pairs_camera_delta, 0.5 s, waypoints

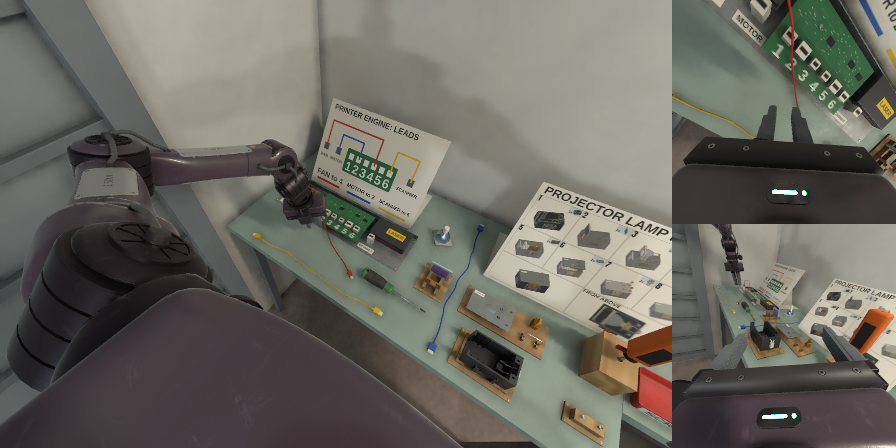R 483 382 440, -35 -69 63, 88 -47 -3, 110. L -67 -2 851, 19 47 86, 98 -12 -15, 21. Base. Head 40 52. Camera 759, 0 -61 -79

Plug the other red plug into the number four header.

R: position x=+0 y=+0 z=+0 rotation rx=+0.1 ry=+0.0 rz=+0.0 | L: position x=+84 y=+77 z=-51 rotation rx=-30.9 ry=-9.9 rz=-10.5 | base forward=+0 left=+0 turn_left=+0.0
